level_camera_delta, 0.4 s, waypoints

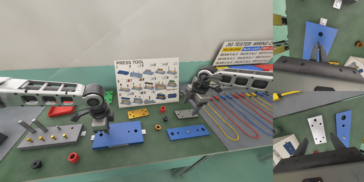R 301 401 357, 0 100 0, 13 0 -99, 74. L -137 409 227, 0 100 0, -12 0 99, 7. Base. Camera 477, 0 62 78, 100 0 0

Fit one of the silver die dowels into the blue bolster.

R500500500 L500518500500500500493 B500500500
